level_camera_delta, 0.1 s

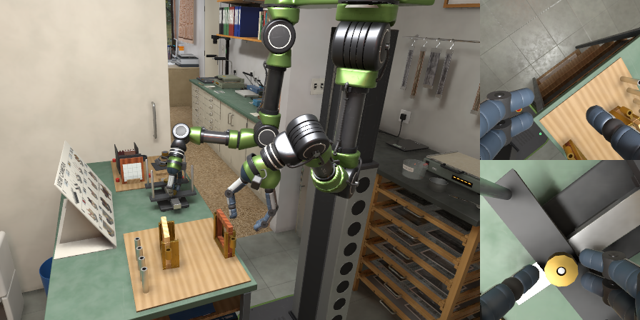R -250 654 1246, -9 100 1, 13 0 99, 35, tips 0 -27 146, 12 25 146, -12 25 146. L 32 421 676, -24 97 -10, -93 -20 31, 46, tips 0 32 145, 12 -31 147, -12 -31 147. Base. Camera 1605, 2 38 93, 100 -4 0

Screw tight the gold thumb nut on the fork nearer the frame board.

R500502500501494507501t500501500i500500500m500500500 L500500500500500500501t500500500i500500500m500500500 B500500500
